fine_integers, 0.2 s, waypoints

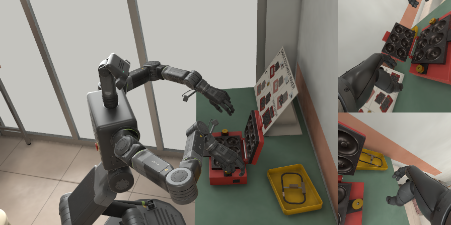R 412 -370 168, 13 -16 -98, 60 -77 21, 60, tips 15 9 124, 24 84 125, 6 84 125, -10 40 66, -21 39 59. L 548 -4 161, 43 -20 -88, -32 88 -36, 59, tips 15 -9 124, 23 -84 125, 6 -84 126, -10 -40 66, -21 -39 59. Base. Camera -36 -1360 1372, 17 76 -62, 94 -31 -12
41209,-36966,16777,27806,9594,1101,6035,1500,903,12408,2408,8426,12539,624,8448,12527,-980,4025,6572,-2100,3906,5930,54830,-379,16128,-5644,26598,-4114,5945,1538,-940,12439,2344,-8381,12525,625,-8390,12560,-979,-4013,6564,-2111,-3939,5933,0,0,0

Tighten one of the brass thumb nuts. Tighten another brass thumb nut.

41207,-37016,16757,27814,9582,1097,5995,1436,908,12402,2406,8444,12540,618,8361,12539,-986,4014,6543,-2098,3958,5870,56658,2005,16693,-8664,25230,-4565,5910,1581,-975,12432,2322,-8392,12510,623,-8404,12560,-981,-4032,6626,-2101,-3874,5878,-22,3,0
